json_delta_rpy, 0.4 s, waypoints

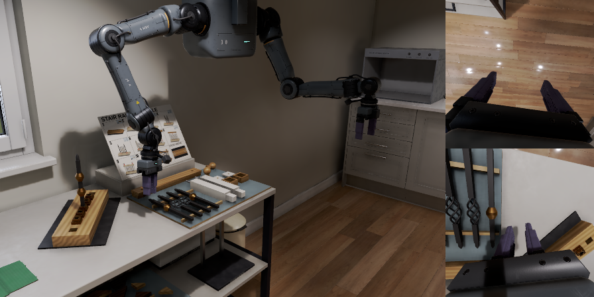R 141 -496 118, 11 -13 -99, 37 -91 16, 25. L 550 331 276, 0 0 -100, 0 100 0, 94. Camera 1301 -1176 698, -71 64 -30, 67 74 0

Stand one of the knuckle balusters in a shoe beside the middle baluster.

{"right": {"position": {"x": 48.2, "y": 55.9, "z": -21.1}, "rotation": {"roll": 14.3, "pitch": -19.3, "yaw": -12.1}}, "left": {"position": {"x": 0.0, "y": 0.2, "z": 0.1}}}
